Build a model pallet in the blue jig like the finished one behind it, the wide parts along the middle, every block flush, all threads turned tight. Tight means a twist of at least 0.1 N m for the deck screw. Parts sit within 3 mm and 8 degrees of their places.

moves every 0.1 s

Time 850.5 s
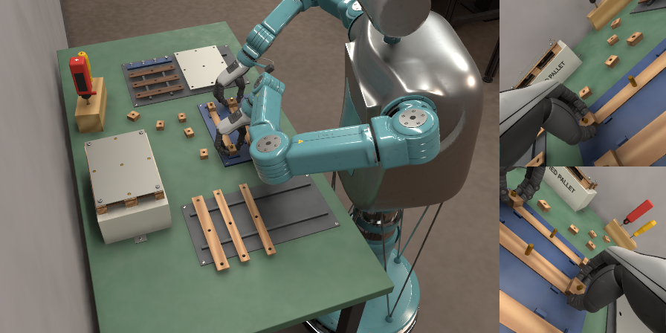C544 R482747580500600501405500469027t515521625i521563625m504564626e550682643 L484747525500600499595501532021t515474624i521439626m504438625e511695460

R500500500t500498500i500503500m500503500 L500500500t500501500i500497500m500497500
R499497500t500497500i500503500m500503500 L500497499t500502500i500497500m500497500
R497486498t500493500i500511500m500512500 L499487497500501500500t500508500i500489500m500490500
R492476496500501500500t500495500i500511500m500512500 L497477492500504500500t500507500
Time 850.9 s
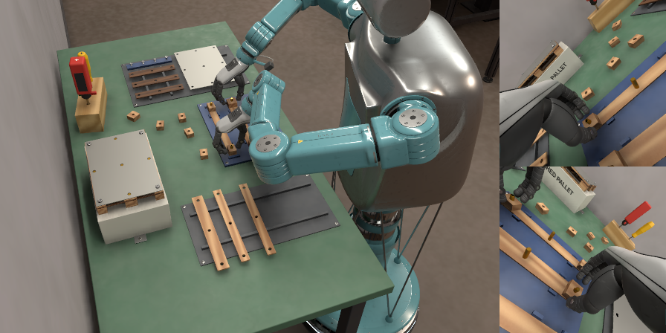C544 R481743580500600501405500470040t515516625i521571625m504572626e550682643 L483744524500600500595501530032t515478624i521431626m504431625e510694459

R476476489500503500500t500498500m500508500e478495491 L491477478500510500500t500503500e494482469
R460482481500505500500t500501500 L485482463500516500500e497482448
R449489476500507500500 L482489453500522499500e504485434
R446495475500508500500 L482494450500526499500e512489430
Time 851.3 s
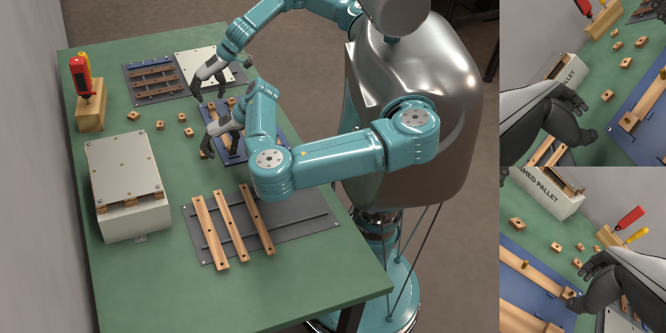C544 R464737572500600500403500477045t515516625i521576625m504577626e536681636 L477737508500600499600500505038t515480624i521427626m504427625e510687440

R446498475500509501500 L482497451500527500500e518489433
R446500474500509501500 L482499453500527500500e523490439
R446503475500509501500 L482500453500526500500e526490446
R449506477500508501500 L483500453500524499500
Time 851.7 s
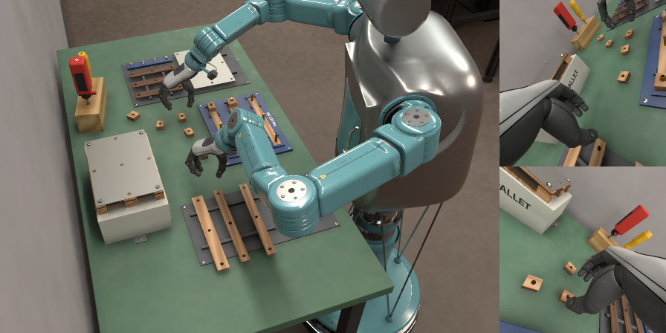C544 R441737561500600500401500490045t515516625i521576625m504577626e518684619 L470737488500600499594500466038t515480624i521427626m504427625e519683414

R457510480500506501500 L484500458500520500500
R465514484500504501500 L486500465500515500500
R477518491500503501500 L489501472500511500500
R488518496 L492501479500507500500
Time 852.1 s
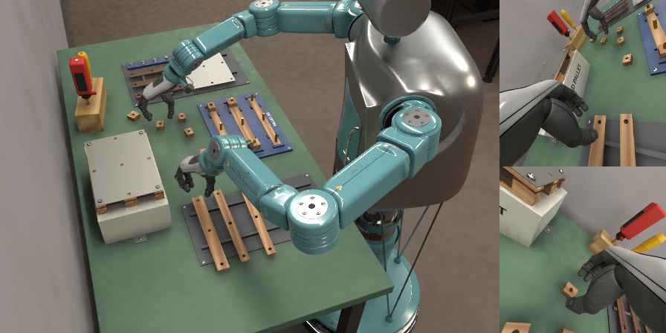C544 R428743555500600500400500496045t515516625i521576625m504577626e510687603 L464737474500600500585500448038t515480624i521427626m504427625e527681402

R496512499 L496501489
L499500497500501500500
R500501501
L500500500
hold
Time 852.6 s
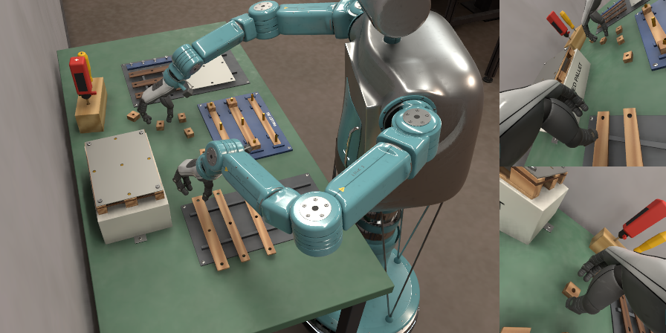C544 R428745555500600500400500496045t515516625i521576625m504577626e509688602 L464737472500600500584500446038t515480624i521427626m504427625e528681401

hold
R500508500t500507500i500495500m500494500 L499497501500501500500t500505501i500496500m500495500
R500515500 L498494502500503500500
R500514500501501500500i500495500m500494500 L496492502500505500500
